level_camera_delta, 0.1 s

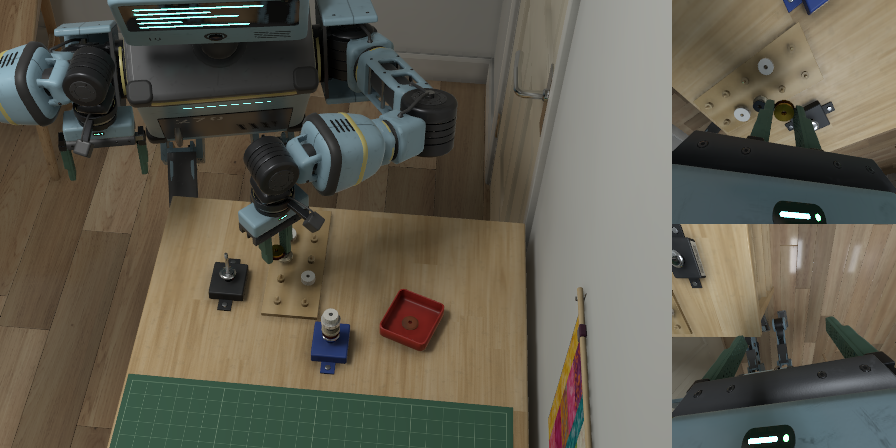R -376 1384 1315, 0 100 0, -99 0 -13, 110. L -90 1468 1207, 0 100 0, -77 1 -64, 28. Base. Camera 1560, 1 76 65, 100 -1 0

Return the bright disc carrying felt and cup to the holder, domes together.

R500500500 L470477498500500500472 B500500500
